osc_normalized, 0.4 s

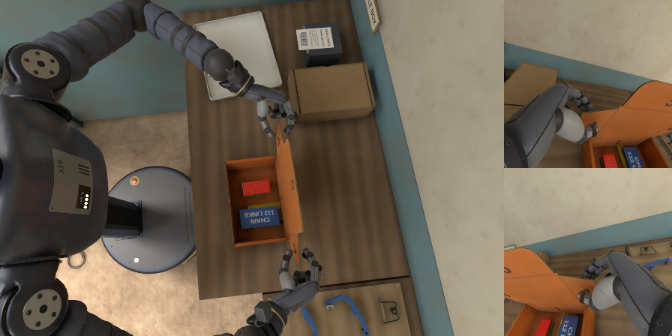R 580 -203 184, 13 81 -57, 99 -17 0, 22, tips 15 28 124, 23 65 125, 6 65 125, -10 40 66, -21 39 60. L 580 109 185, 15 -81 -57, -98 -19 0, 26, tips 15 -25 125, 24 -66 126, 7 -67 125, -10 -40 66, -22 -39 59. Base. Camera 474 -149 902, 3 23 -97, 99 -12 0

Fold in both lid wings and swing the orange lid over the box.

[0.003, 0.005, 0.000, 0.000, 0.000, 0.000, 0.55, -0.001, 0.009, 0.000, 0.000, -0.013, 0.000, 0.000, -0.012, 0.000, 0.000, 0.000, 0.000, 0.000, 0.000, 0.000, -0.001, -0.007, 0.000, 0.000, 0.000, 0.000, 0.55, 0.003, -0.012, -0.003, -0.004, 0.004, -0.001, 0.000, 0.015, 0.000, 0.000, 0.000, 0.000, 0.000, 0.000, 0.000, 0.000, 0.000, 0.000]
